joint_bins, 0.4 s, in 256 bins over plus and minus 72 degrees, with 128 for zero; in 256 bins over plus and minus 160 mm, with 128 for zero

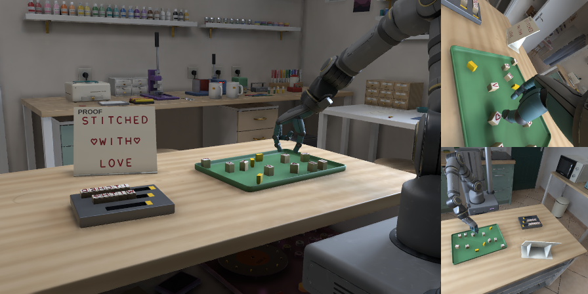R joints 58 26 43 105 21 36 -70, 507 -74 66, -1 0 -100, 83 56 -1, 16, tips 12 19 104, 13 59 105, 5 36 62. Torso joints 447. Base. Camera -278 638 307, 82 -53 -22, -54 -84 1

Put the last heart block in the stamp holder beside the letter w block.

132 131 128 126 128 131 121 51 128 128 128 128 128 128 128 128 128 128 128 128 128
